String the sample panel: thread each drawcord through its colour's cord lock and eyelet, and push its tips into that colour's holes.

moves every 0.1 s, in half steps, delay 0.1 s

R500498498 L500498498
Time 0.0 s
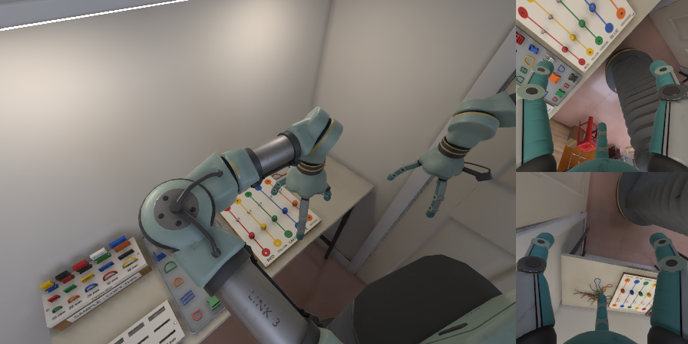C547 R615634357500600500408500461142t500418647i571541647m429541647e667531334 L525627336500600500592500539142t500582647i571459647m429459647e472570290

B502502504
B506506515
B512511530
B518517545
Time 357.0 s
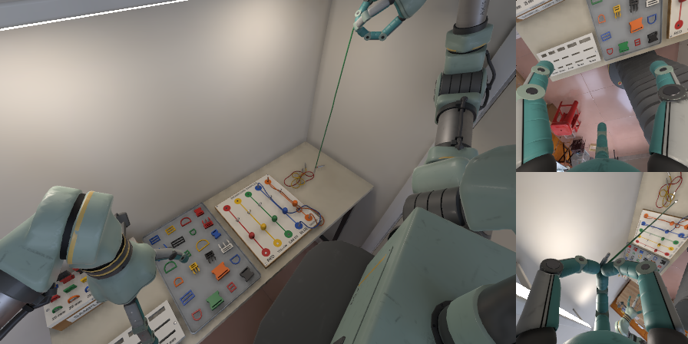C547 R558545410435570530508546412003t500488632i505505632m492506632e620569381 L447617281500600500561500579142t500582647i571459647m429459647e424562215

R520502489
R522502490
R523502488
R523502488
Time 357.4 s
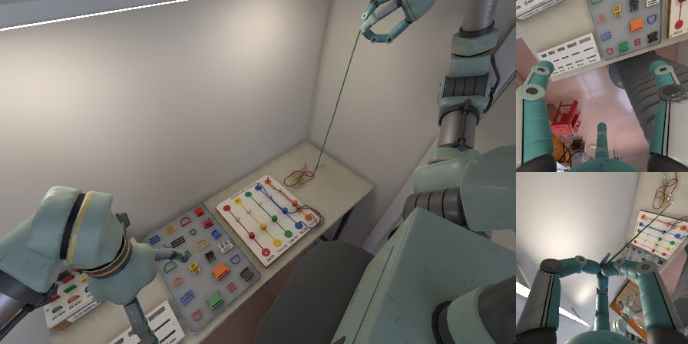C547 R562547409435570530508546412003t500488632i505505632m492506632e622571380 L447617281500600500561500579142t500582647i571459647m429459647e424562215

R523502488
R523502488
R523502488
R520508489501498498500
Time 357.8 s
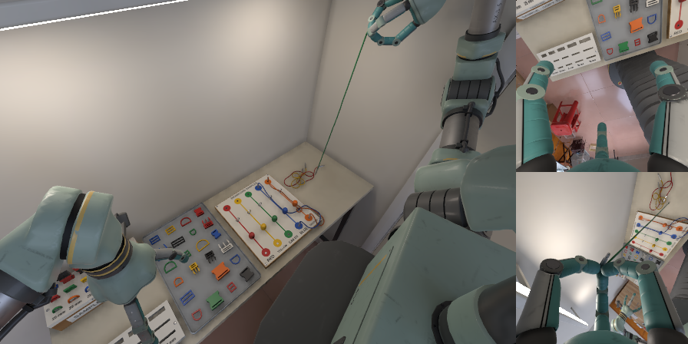C547 R566548407435570530508546412003t500488632i505505632m492506632e625572379 L447617281500600500561500579142t500582647i571459647m429459647e424562215

R514532493505492494500
R507564494509484484500
R502602496513474475500
R499630497517468468500
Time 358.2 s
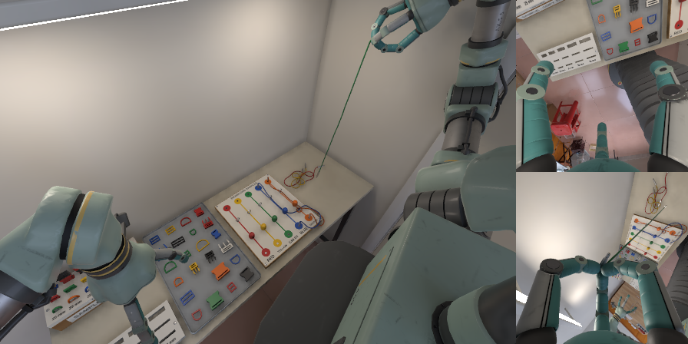C547 R568553407436571530514548413003t500488632i505505632m492506632e628576378 L447617281500600500561500579142t500582647i571459647m429459647e424562215

R498646495518462464500
R495652491518458464500e548554462 Le499502502
R488650482516456464500e539544467
R480650476515454463500e527534475
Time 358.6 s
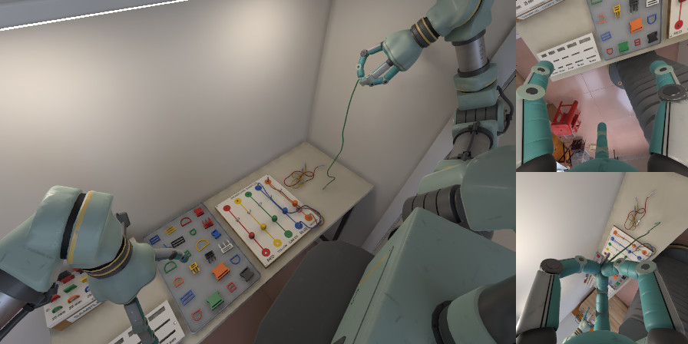C547 R568579406447581525543551425003t500488632i505505632m492505632e638587371 L447617281500600500561500579142t500582647i571459647m429459647e424562215

R473648468511452461500e513520486
R470648465509450460500
R468646464506450461500
R468646464504450462500
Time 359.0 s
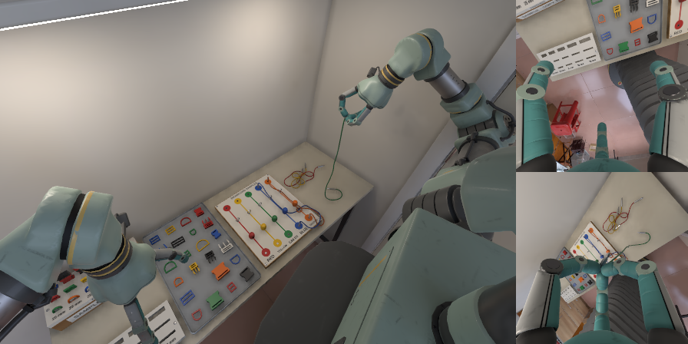C547 R564608402461591518574542447003t500488632i505505632m492505632e641592368 L447617281500600500561500579142t500582647i571459647m429459647e424562215

R468646464500448465500
R470646465500446467500
R471646463497446468500
R467644461497446468500
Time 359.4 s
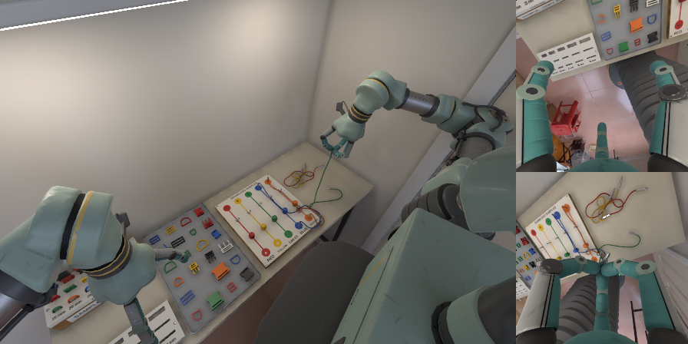C547 R559635395479597509594522475003t500488632i505505632m492505632e638590371 L447617281500600500561500579142t500582647i571459647m429459647e424562215

R458636453495448472500
R449620442494452475500e395498567
R435588425494462484500e387502561
R424556411497470492500e381500554
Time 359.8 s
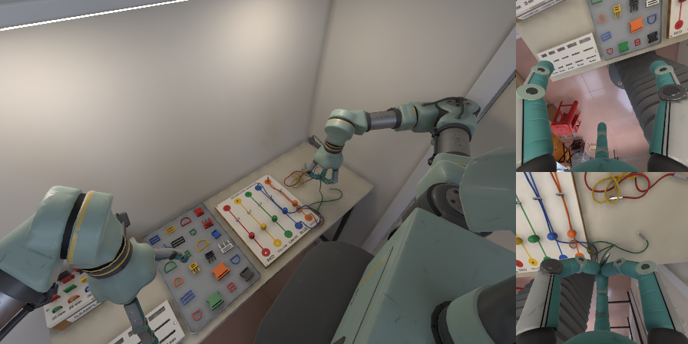C547 R552661387496600501600504507003t500488632i505505632m492505632e623589382 L447617281500600500561500579142t500582647i571459647m429459647e424562215

R414532402499478497500
R413518402500482500500
R412516399499484502500
R413516400499482502500
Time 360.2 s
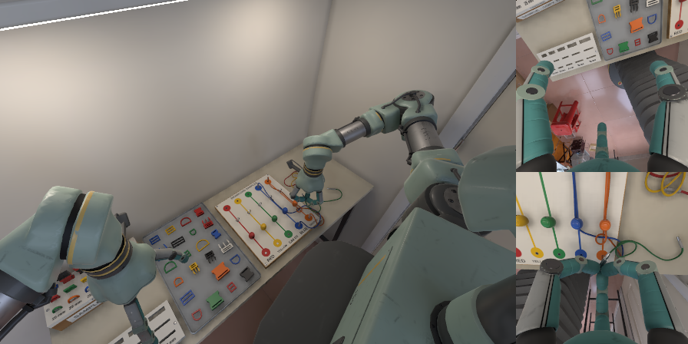C547 R537670371501600500597499524003t500488632i505505632m492505632e601589390 L447617281500600500561500579142t500582647i571459647m429459647e424562215

R414520402499482502500
R421526412500484500500
R444542440500488500500e397530495
R472556474500492500500
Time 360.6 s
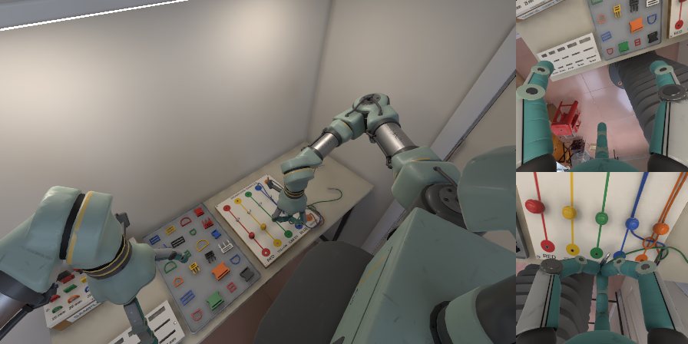C547 R522674354500600500594500534003t500488632i505505632m492505632e576594393 L447617281500600500561500579142t500582647i571459647m429459647e424562215

R497560507
R509556524
R508542532
R499526530
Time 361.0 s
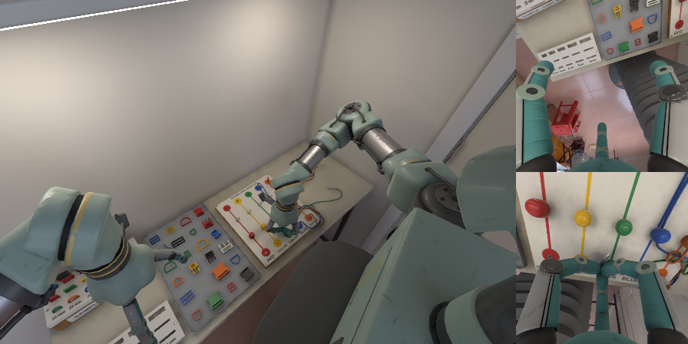C547 R518685352501600499593499537003t500488632i505505632m492505632e570600392 L447617281500600500561500579142t500582647i571459647m429459647e424562215

R495512522
hold
hold
R503496499501500503500
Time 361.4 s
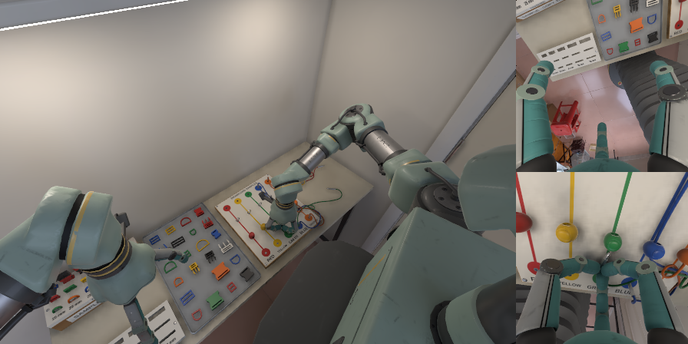C547 R518689356501600499593500537003t500488632i505505632m492505632e571601392 L447617281500600500561500579142t500582647i571459647m429459647e424562215

hold
hold
hold
hold
